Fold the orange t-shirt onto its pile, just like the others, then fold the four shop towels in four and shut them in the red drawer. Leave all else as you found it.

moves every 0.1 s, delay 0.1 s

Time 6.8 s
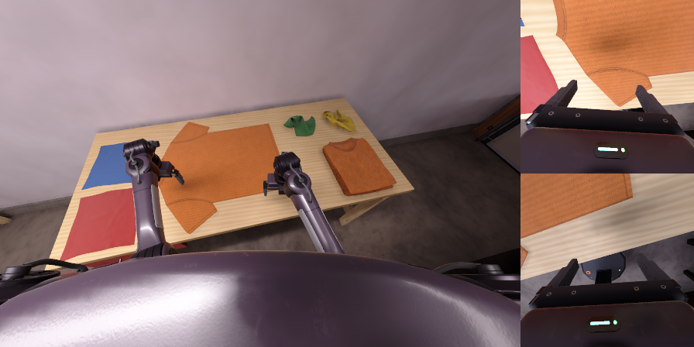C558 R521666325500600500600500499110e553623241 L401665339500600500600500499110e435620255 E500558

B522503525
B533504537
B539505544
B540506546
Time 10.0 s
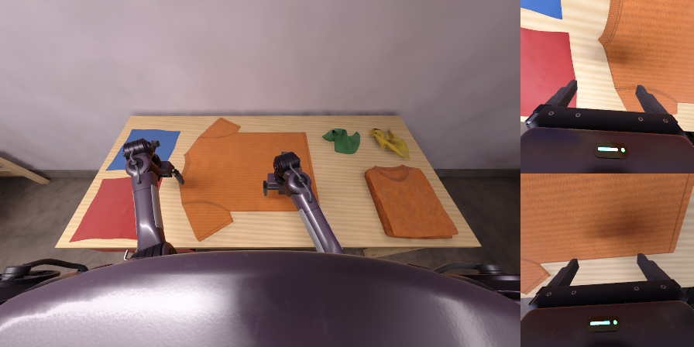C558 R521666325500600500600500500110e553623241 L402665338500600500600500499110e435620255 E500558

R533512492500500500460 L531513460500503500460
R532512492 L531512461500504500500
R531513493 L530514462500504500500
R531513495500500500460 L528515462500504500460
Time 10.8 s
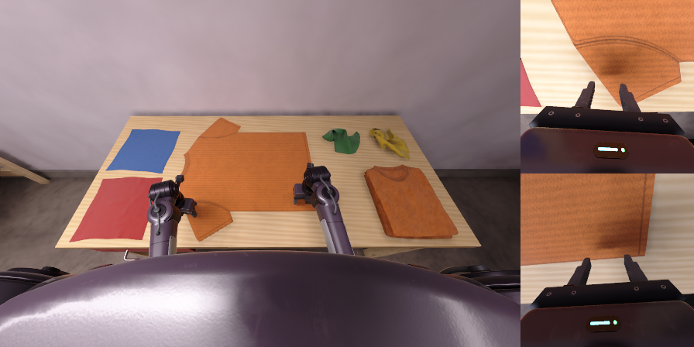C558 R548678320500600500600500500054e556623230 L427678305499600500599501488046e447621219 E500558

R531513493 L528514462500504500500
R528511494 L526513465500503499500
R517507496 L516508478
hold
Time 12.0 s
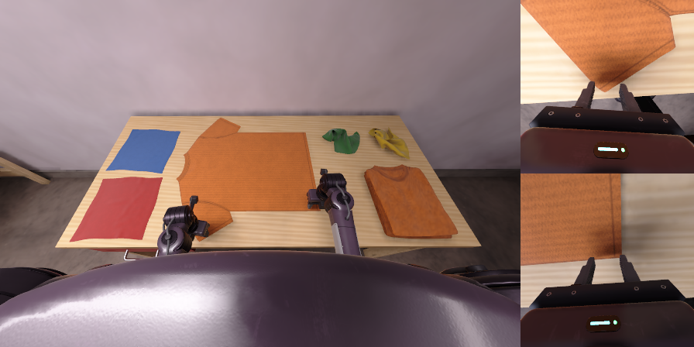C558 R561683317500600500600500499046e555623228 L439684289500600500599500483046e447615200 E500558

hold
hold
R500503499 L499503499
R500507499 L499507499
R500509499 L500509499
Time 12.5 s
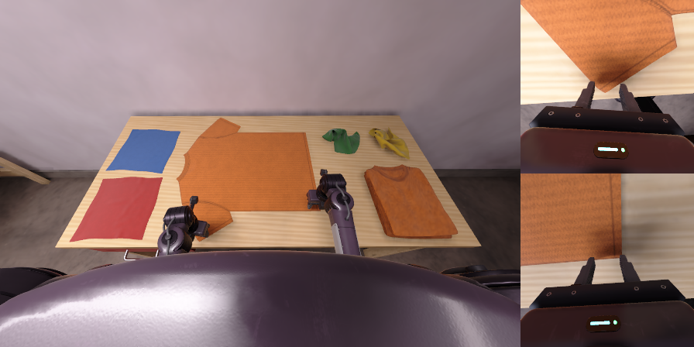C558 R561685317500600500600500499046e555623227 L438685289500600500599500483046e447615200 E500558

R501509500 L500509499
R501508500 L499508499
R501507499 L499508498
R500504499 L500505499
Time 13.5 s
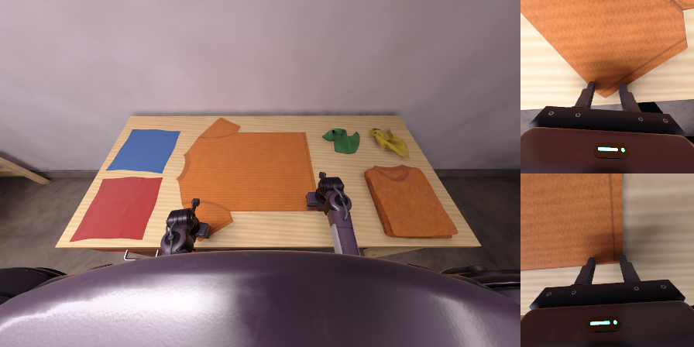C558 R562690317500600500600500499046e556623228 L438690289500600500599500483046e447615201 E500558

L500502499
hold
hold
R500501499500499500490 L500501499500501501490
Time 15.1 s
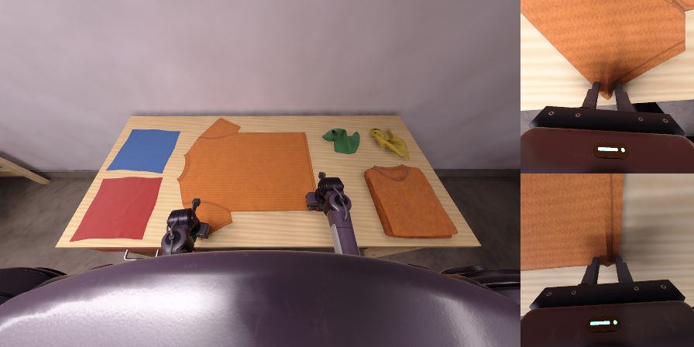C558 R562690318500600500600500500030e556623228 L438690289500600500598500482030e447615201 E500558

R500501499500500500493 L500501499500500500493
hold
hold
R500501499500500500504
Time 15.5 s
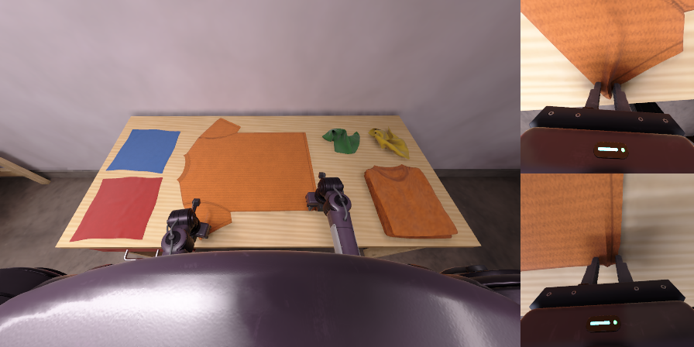C558 R562690318500600500600500500030e556623228 L438690289500600500598500482023e447615201 E500558

hold
hold
R500501498500500501493 L499501499500500500493
hold
R500501499500500500492
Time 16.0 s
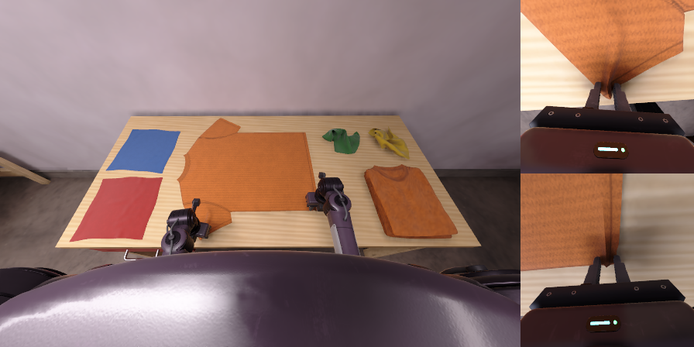C558 R562690318500600500600500500024e556623228 L438690289500600500598500482023e447615201 E500558

L500501498500500500504
hold
hold
R500501499500500500494 L500501498499499501494
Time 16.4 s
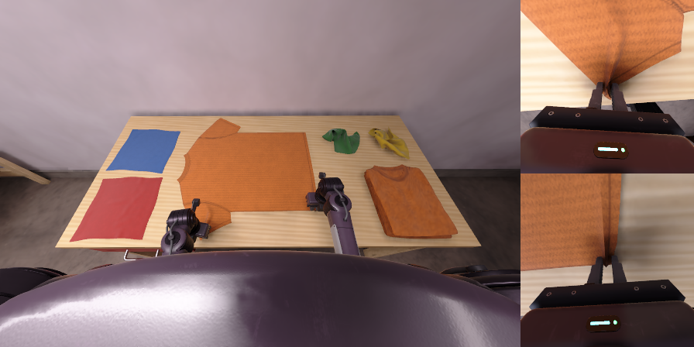C558 R562690318500600500600500500016e556623228 L438690289500600501598500482016e447615201 E500558

hold
L499501499500500500493
hold
hold
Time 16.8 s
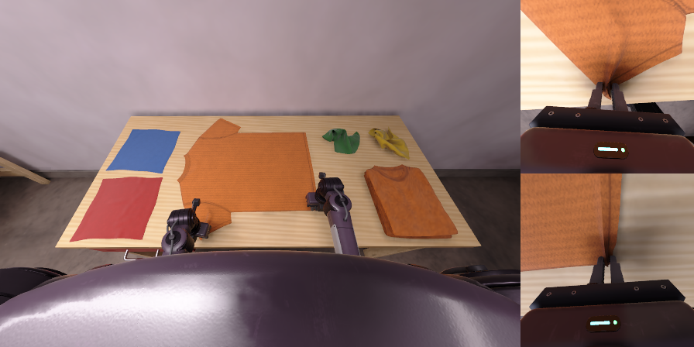C558 R562690318500600501600500500010e556623228 L438690289500600500599500483015e447615201 E500558

hold
R499501498499501500495 L500501498500500500495
R499501498499501500495 L500501498500500500495
R500501499500500500495
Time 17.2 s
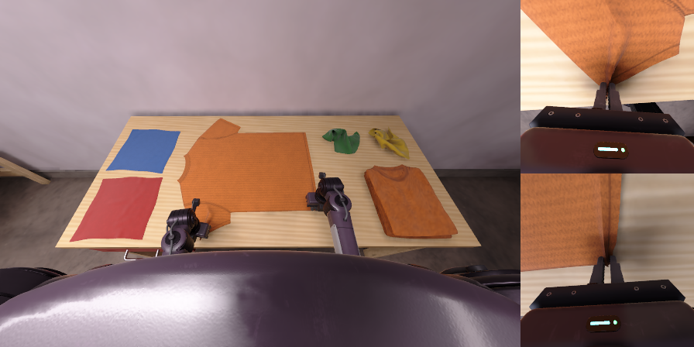C558 R562690318500600500600500500010e556623228 L438690289500600500598500483004e447615201 E500558

hold
hold
hold
hold
hold
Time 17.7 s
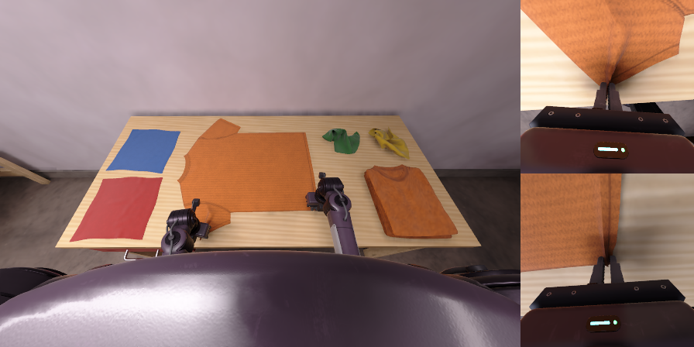C558 R562690318500600500600500500009e556623228 L438690289500600501598500483004e447615201 E500558

hold
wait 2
R500501499500500500490
hold
hold
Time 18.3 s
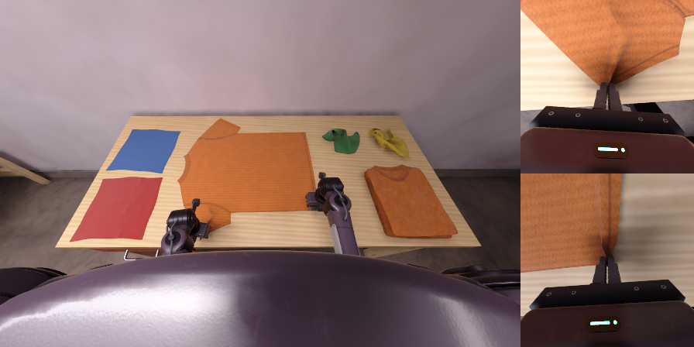C558 R562690318500600500600500500003e556623228 L438690289500600501598500483004e447615201 E500558

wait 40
R500495492 L500495492
R500489485 L500490486
R500490481 L500490481499500501500
R500494480 L500494479498500501500
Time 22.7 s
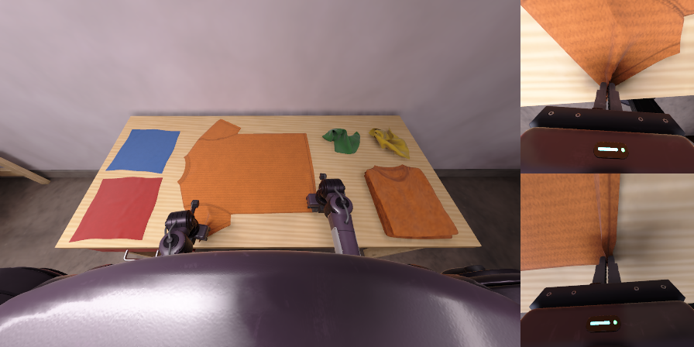C558 R562688314500600500600500500003e555623224 L438688286500600500598500483004e447613197 E500558

R500497480500500499500 L500497479497500501500
R500498480 L501498480496500501500
R501498480500500499500 L501499480496500501500
R500498479500500499500 L500499479497500501500
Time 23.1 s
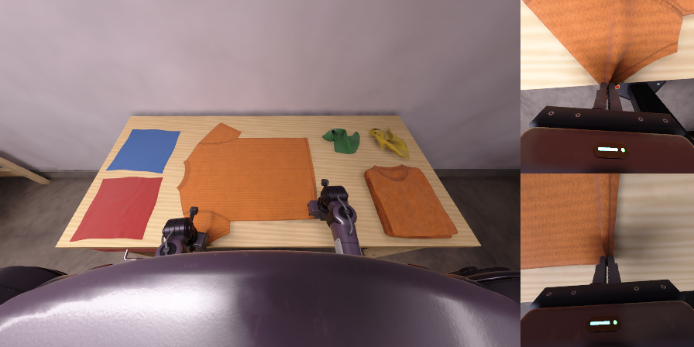C558 R562686307501600500600499500003e556621217 L438686279499600497598501483004e445610192 E500558

R500498478500500499500 L500498478497500501500
R500498478500500499500 L501498479497500501500
R500498479500500499500 L501498479497500501500
R500498480500500498500 L500498479497500502500
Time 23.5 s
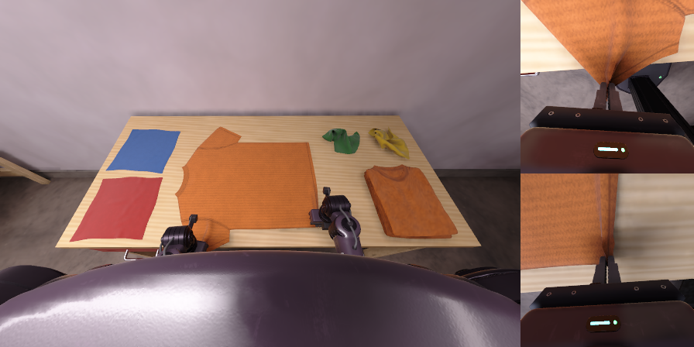C558 R562685297503600500600497500003e557618208 L439686269497600491598502483004e442606187 E500558

R501499480 L501498479497500502500
R501499481 L501499480497500501500
R500499488 L500499488498500500500
R500499495
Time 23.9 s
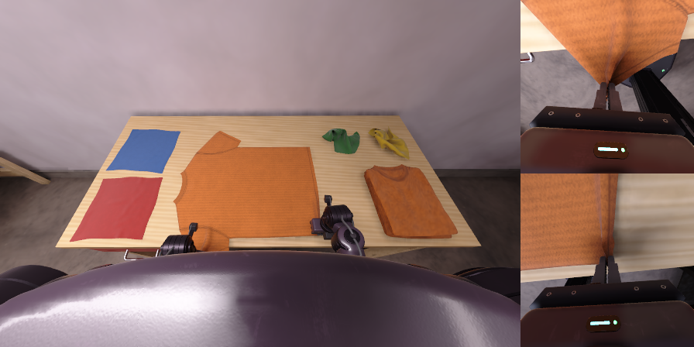C558 R562685289504600500600496500003e559615200 L439685260495599487598503482004e437601182 E500558

L500500499
hold
hold
hold
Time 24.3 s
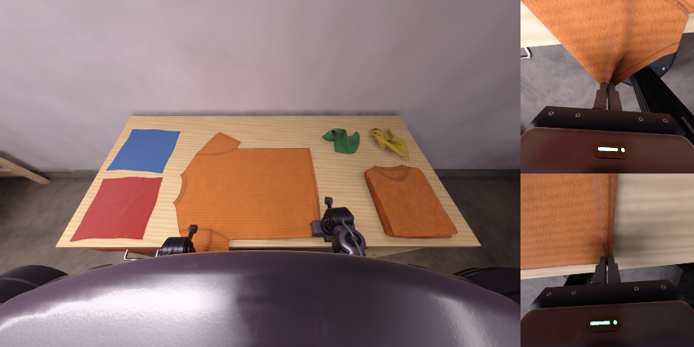C558 R562685288505600500600495500003e559614199 L439685259495599486598503483004e437600182 E500558

R500500500500500499500 L500500500
R500501500
R500501500 L500500500
R499500500
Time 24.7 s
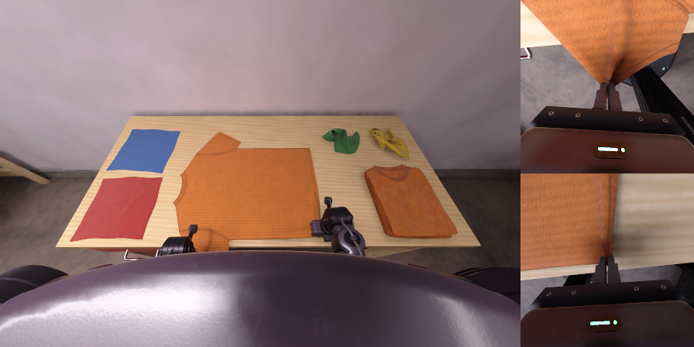C558 R562685288506600500600494500003e561614199 L439685259495599486598503482004e437601182 E500558

hold
hold
hold
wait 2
R500496500500500501500 L500487505503499500500
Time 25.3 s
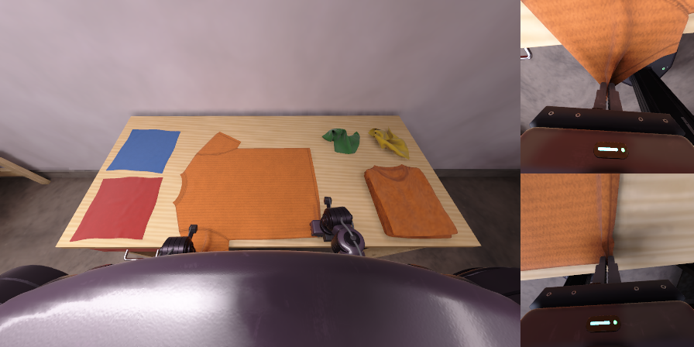C558 R562685288505600500600495500003e561614199 L439685259495599486598503482004e437601182 E500558

R500493501 L500475510506498500500
R500492502500500501500 L500471512507498501500
R500492502500500501500 L500471513508498501500
R500492502500500501500 L500473515508498500500
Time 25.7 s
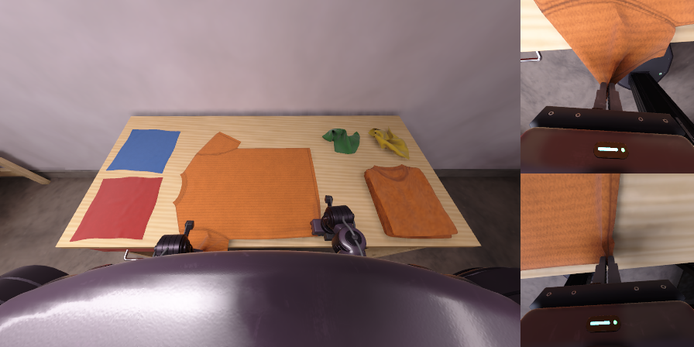C558 R562683289504600500600496500003e558614199 L439676263495600493599504485004e436598180 E500558

R500493503 L500475518508498500500
R500494503500500501500 L501475521508498500500
R500494503 L500475522508498500500
R500494503500500501500 L499477523508498500500
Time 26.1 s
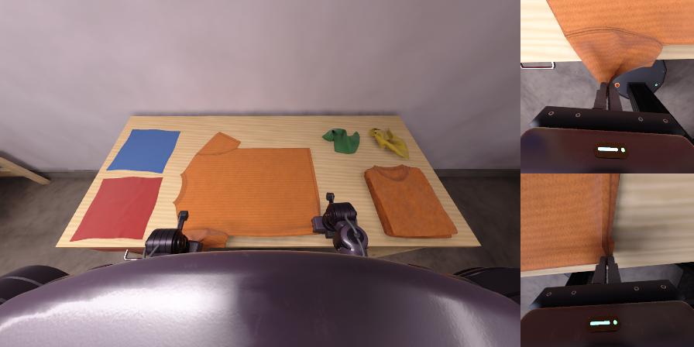C558 R562680290503600500600497500003e555615200 L439665271495600505599506488004e434597179 E500558

R500495503 L500479524507498500500
R500496504500500501500 L500483526506498500500
R500496505 L500486528505498500500
R500496505500500501500 L500488529504498500500
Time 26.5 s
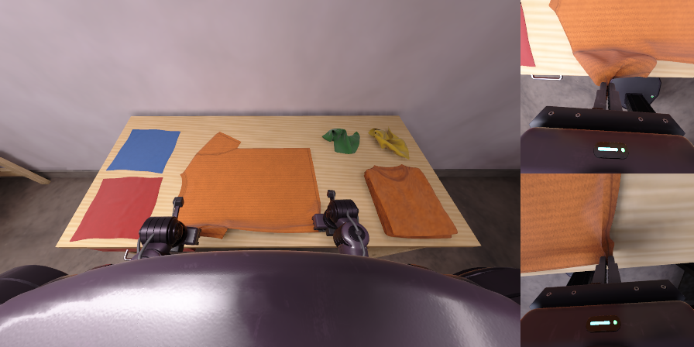C558 R562678292501600500600499500003e553616202 L439656282495599516599507492004e432602184 E500558

R500496504500500501500 L500488527504498499500
R500498502500500501500 L500492516
L500497504
hold
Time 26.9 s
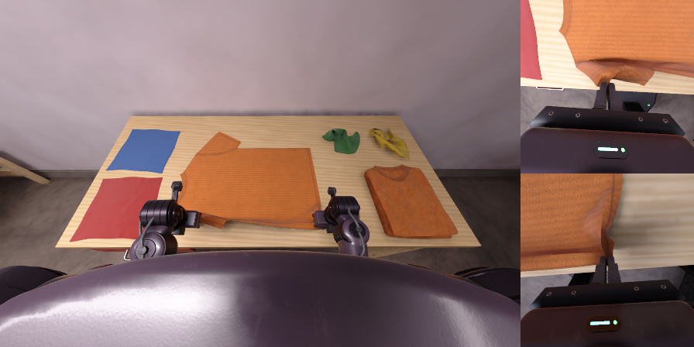C558 R562676293500600500600500500003e552617203 L439651293495598521600506495004e434609192 E500558

hold
hold
hold
hold
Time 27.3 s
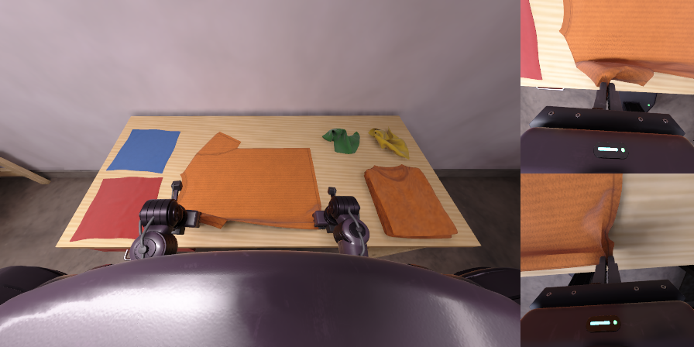C558 R562676294500600500600500500003e551617204 L439651293495598521600506495004e434609192 E500558

hold
hold
hold
B505500500
B515500500
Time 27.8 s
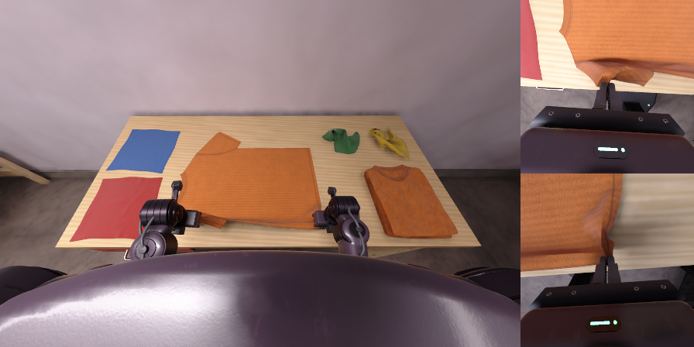C558 R562676293500600500600500500003e551617204 L439651293495598521600506495004e434609192 E500558

B528500501
B539500501
B547501501
L500501504 B551501501
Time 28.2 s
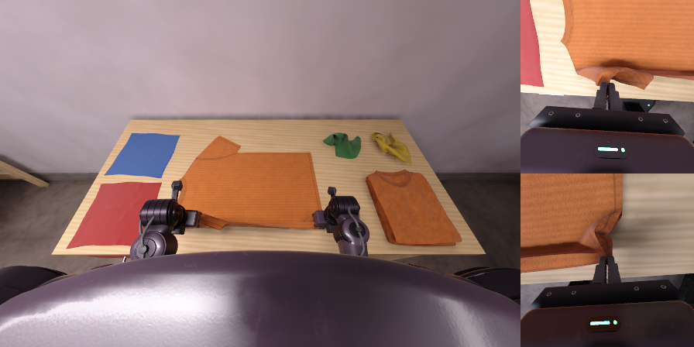C558 R562676295500600501600500500003e551617206 L439651294495598521600506495004e434609195 E500558

B551501501
B546500501
B538500501
B528500501
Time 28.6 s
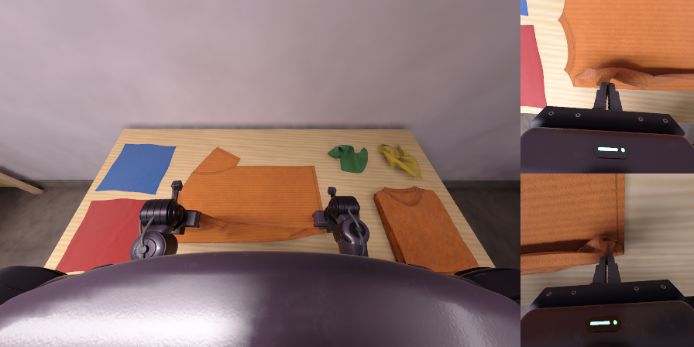C559 R562676293500600500600500500003e552616203 L439651292495598520600506495004e434609191 E500558

B516500500
hold
hold
hold
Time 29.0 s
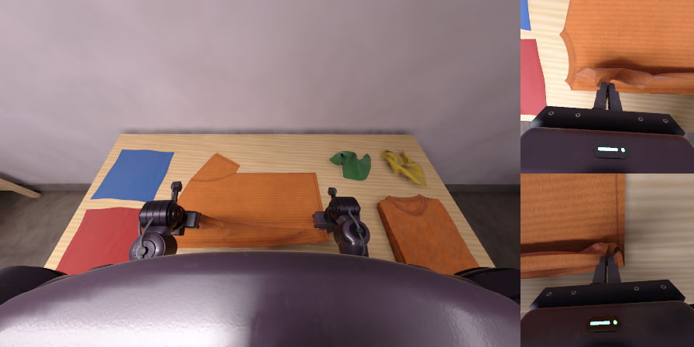C559 R562676292500600500600500500003e551616201 L439651291495598520600506495004e434608190 E500558

hold
hold
hold
hold
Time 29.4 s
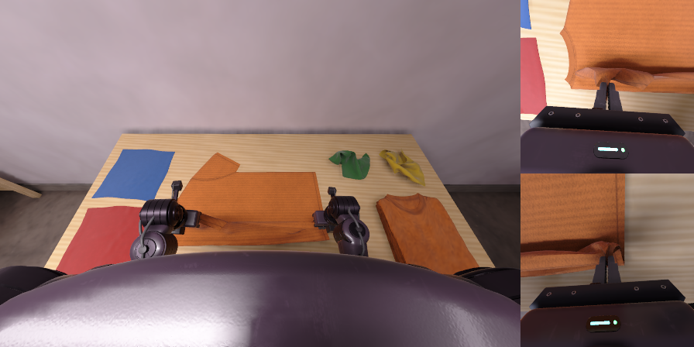C558 R562676294500600500600500500003e551617204 L439651293495598521600506495004e434609193 E500558

hold
hold
hold
hold
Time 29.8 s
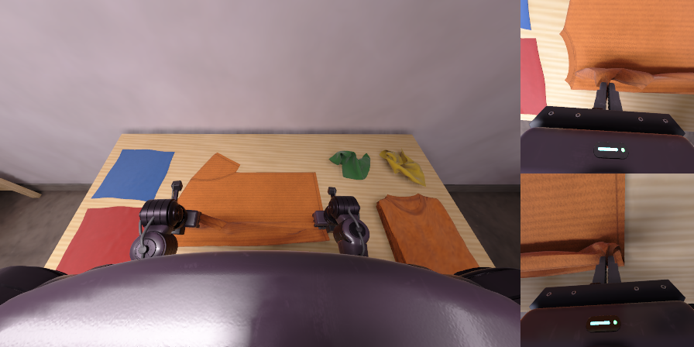C558 R562676293500600500600500500003e551617204 L439651293495598521600506495004e434609192 E500558

hold
R500502501 L501507512500499499500
R501503503499500500500 L501514524500498498500
R501504505 L501516529499497498500
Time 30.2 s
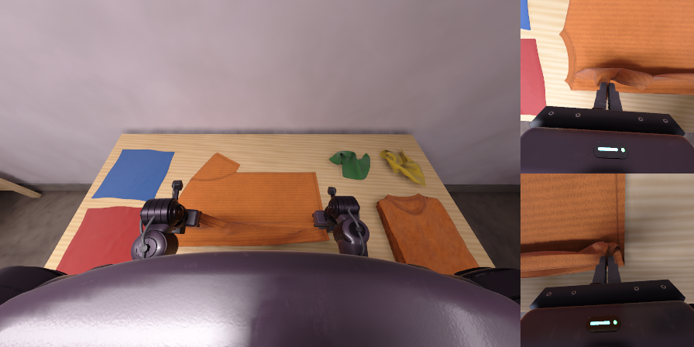C558 R562677294500600500600500500003e552617204 L439653295496598521600505495004e435611195 E500558

R501504505499500500500 L501516529499497498500
R501505504499500500500 L500518527497497498500
R501505503498500500500 L500520523495497498500
R500505502498500500500 L500521521494498499500
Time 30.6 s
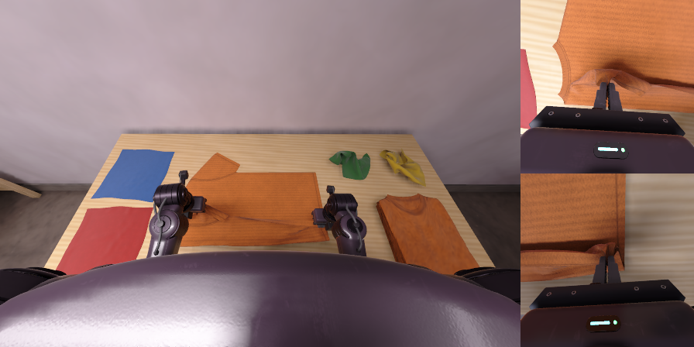C558 R562679296500600498600500500003e552618207 L440661307498598517600502500004e440618208 E500558

R500506503498500500500 L501523521493498499500
R500506504497500500500 L501523521493497499500
R500506504497500500500 L500523520492497499500
R500507503498500500500 L500524518491497499500
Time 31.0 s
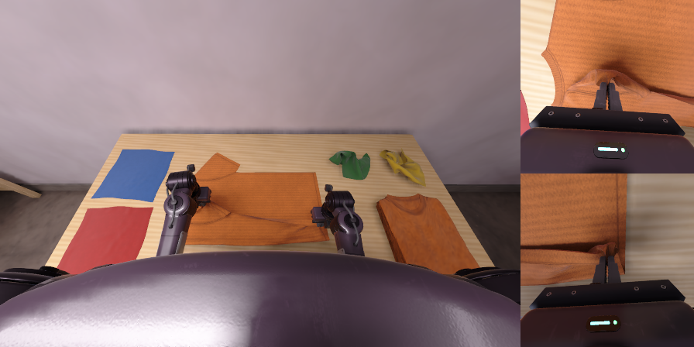C558 R562682298500600494600500500003e553620211 L440671317499600506600500503004e442622224 E500558

R500509502497500500500 L500525517490498500500
R500509503497500500500 L501526516490498500500
R500508502497500500500 L500524515491498500500
R500505501 L500514509495499500500
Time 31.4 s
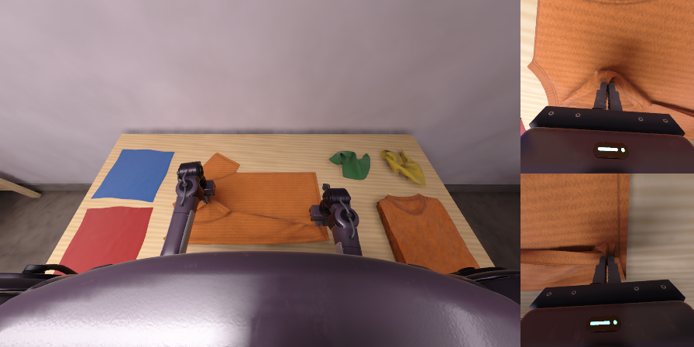C558 R562685299500599490600500499003e554621215 L440682325500600491600501507004e442623240 E500558

hold
hold
hold
hold
